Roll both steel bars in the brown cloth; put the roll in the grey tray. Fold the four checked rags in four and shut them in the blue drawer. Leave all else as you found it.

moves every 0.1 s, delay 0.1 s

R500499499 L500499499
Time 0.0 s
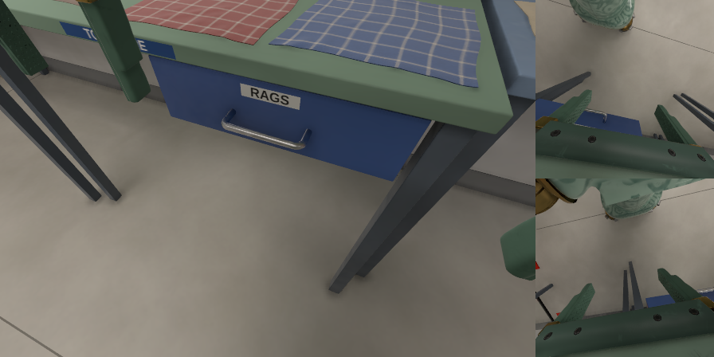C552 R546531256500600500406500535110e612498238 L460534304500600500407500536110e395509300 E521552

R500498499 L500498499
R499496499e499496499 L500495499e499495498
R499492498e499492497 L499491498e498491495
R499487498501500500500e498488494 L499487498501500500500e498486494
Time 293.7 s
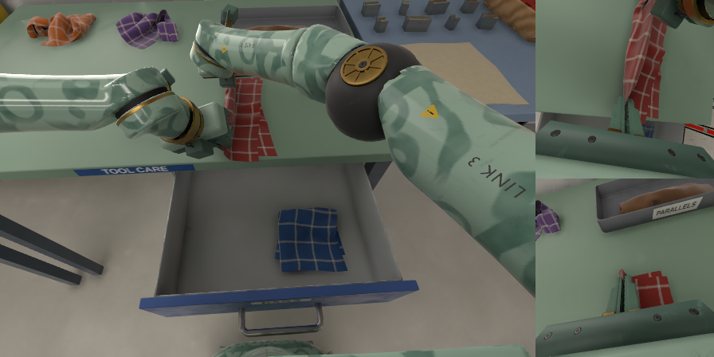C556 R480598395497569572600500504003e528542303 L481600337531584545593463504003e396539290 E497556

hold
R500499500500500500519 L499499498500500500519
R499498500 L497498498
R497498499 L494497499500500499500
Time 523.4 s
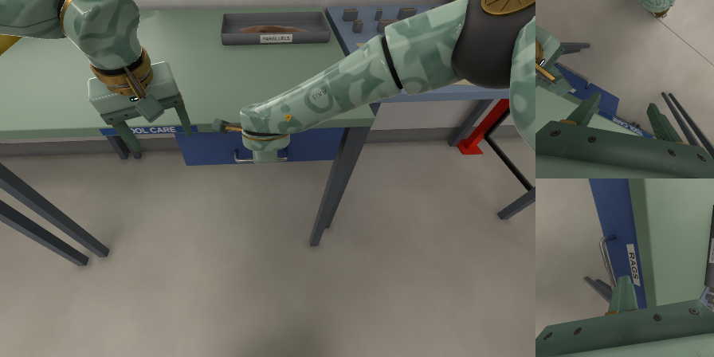C552 R499611363495578562494438578000e555524309 L455582335500599513407504463081e400506284 E497552

R522478482491500499540 L500499499
R527474479489501499540
R528472477488501499531
R529472476487501499500
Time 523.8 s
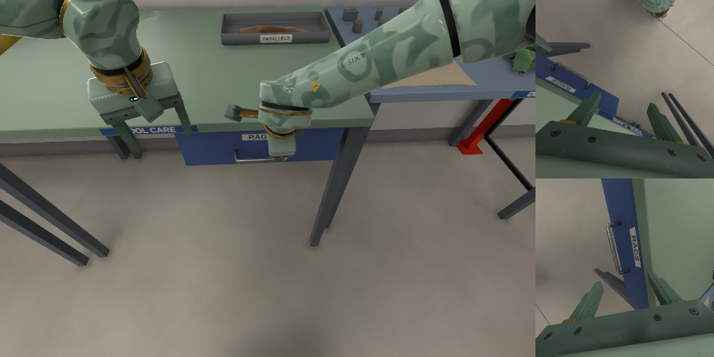C552 R508601356496586551494449586080e564515307 L454582335500599513407504463081e400507284 E497552

R530472476487501498500
R531472477487501498500
R534473479488500499500
R535475482489500499500
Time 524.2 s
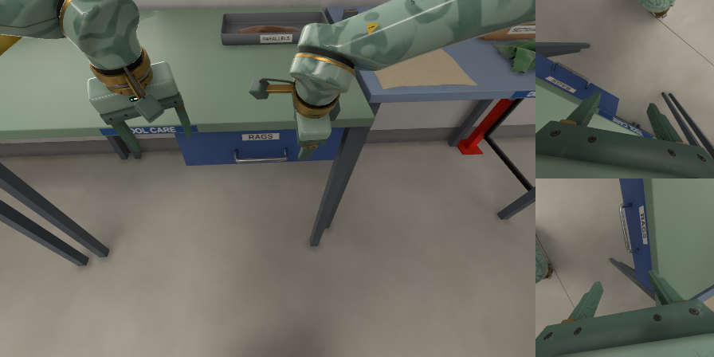C552 R521590346498594535493465593080e578505302 L454582335500599513407504463081e400507284 E497552

R529481486490501499500
R520487490493501499500
R511493495496500499500
hold
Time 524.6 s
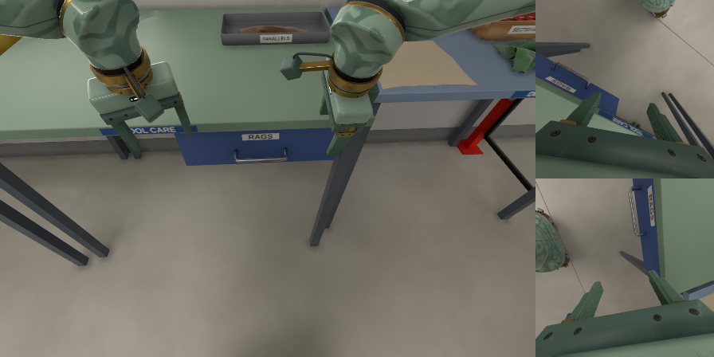C552 R531583341498597525493475597080e589501296 L454582335500599513407504463081e400507284 E497552

R501499499
hold
hold
hold
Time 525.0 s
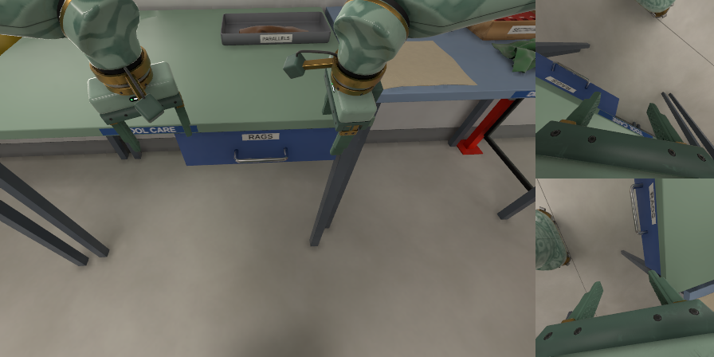C552 R532582341498597524493476597080e590501295 L454582335500599513407504463081e400507284 E497552

hold
hold
hold
hold
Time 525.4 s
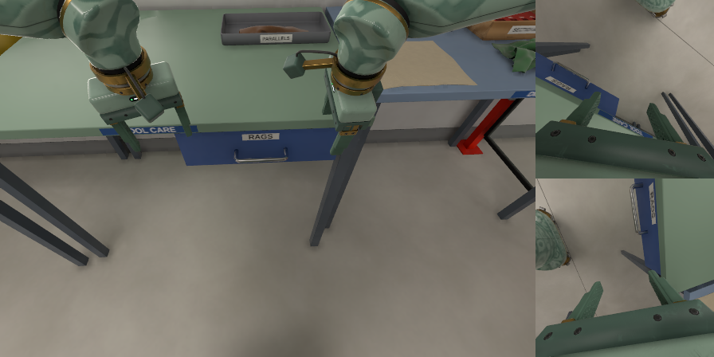C552 R532582341499597524493476597080e590501295 L454582335500599513407504463081e400506284 E497552

done
